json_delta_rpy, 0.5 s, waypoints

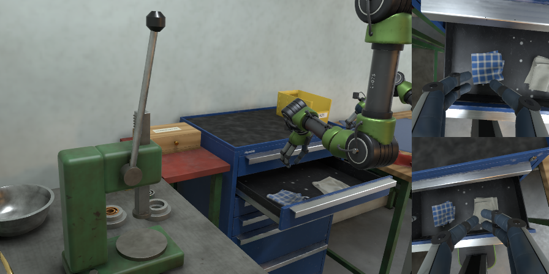R 411 -174 1051, 44 3 -90, -3 -100 -5, 4, tips 0 -11 145, 12 10 147, -12 10 146. L 437 104 943, 24 0 -97, 0 -100 0, 32, tips 0 25 145, 12 -24 147, -12 -24 146. Base. Camera -533 1110 1489, 80 -50 -33, -52 -85 6

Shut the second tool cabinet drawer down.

{"right": {"position": {"x": -48.8, "y": 36.4, "z": -37.6}, "thumb": {"thumb_x": 0.0, "thumb_y": -0.1, "thumb_z": 0.3}, "index": {"index_x": 0.0, "index_y": 0.2, "index_z": 0.3}, "middle": {"middle_x": 0.0, "middle_y": 0.3, "middle_z": 0.3}}, "left": {"position": {"x": -5.8, "y": 21.1, "z": 28.0}, "rotation": {"roll": 0.1, "pitch": 0.2, "yaw": -0.1}, "grip": 0.71, "thumb": {"thumb_x": 0.0, "thumb_y": 28.8, "thumb_z": 0.1}, "index": {"index_x": 0.0, "index_y": -29.6, "index_z": 0.1}, "middle": {"middle_x": 0.0, "middle_y": -29.6, "middle_z": 0.1}}, "base": {"forward": -0.2, "left": 0.0, "turn_left": 0.0}}
